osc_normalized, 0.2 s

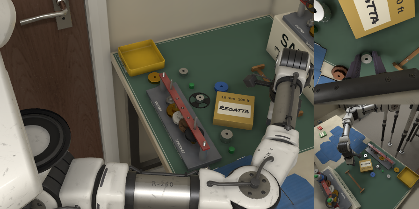R 815 76 12, 0 -1 -100, 66 75 -1, 29. Base. Camera 246 -487 908, 27 62 -74, 92 -39 1

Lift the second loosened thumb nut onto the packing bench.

[0.000, 0.000, -0.002, 0.000, 0.000, 0.000, 0.28, 0.000, 0.000, 0.000]
